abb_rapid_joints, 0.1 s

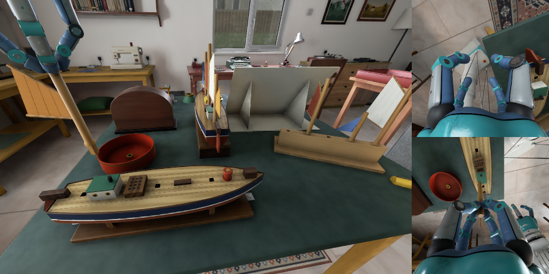R joints 96 19 -68 79 95 -96 -24, 434 32 316, 0 1 -100, -24 97 1, 4, tips 0 -9 122, 9 0 122, 0 9 123, -8 0 123. L joints 63 65 -74 125 -104 80 78, 356 250 145, 0 0 -100, 100 8 0, 53, tips 0 33 123, 33 0 123, 0 -34 123, -33 0 123. Torso joints 482. Base. Head -28 32. Camera 156 -42 338, 75 -40 -53, -47 -88 0
T_ROB_R: MoveAbsJ [96.4,19.2,-67.6,79.2,95.0,-95.6,-24.3], vmax, fine, tool0;
T_ROB_R: g_MoveTo 4.0;
T_ROB_R: Set_thumb [0.0,-8.6,121.7];
T_ROB_R: Set_index [9.2,0.0,122.5];
T_ROB_R: Set_middle [0.0,8.9,122.6];
T_ROB_R: Set_ring [-8.3,0.0,122.5];
T_ROB_L: MoveAbsJ [62.6,65.3,-73.6,125.4,-103.6,79.8,78.4], vmax, fine, tool0;
T_ROB_L: g_MoveTo 53.4;
T_ROB_L: Set_thumb [0.0,33.1,122.9];
T_ROB_L: Set_index [33.0,0.0,122.8];
T_ROB_L: Set_middle [0.0,-33.7,123.5];
T_ROB_L: Set_ring [-33.3,0.0,123.2];
Set_torso [482.4];
Set_base [0.0,0.0,0.0];
Set_head [-27.9,32.0];

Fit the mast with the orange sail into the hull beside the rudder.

T_ROB_R: MoveAbsJ [96.6,11.7,-68.9,70.5,92.3,-93.4,-33.1], vmax, fine, tool0;
T_ROB_R: g_MoveTo 0.0;
T_ROB_R: Set_thumb [0.0,19.9,96.4];
T_ROB_R: Set_index [-30.2,0.0,80.2];
T_ROB_R: Set_middle [0.0,-31.1,80.2];
T_ROB_R: Set_ring [30.5,0.0,80.3];
T_ROB_L: g_MoveTo 53.3;
T_ROB_L: Set_index [32.9,0.0,122.7];
T_ROB_L: Set_middle [0.0,-33.6,123.5];
T_ROB_L: Set_ring [-33.0,0.0,122.9];
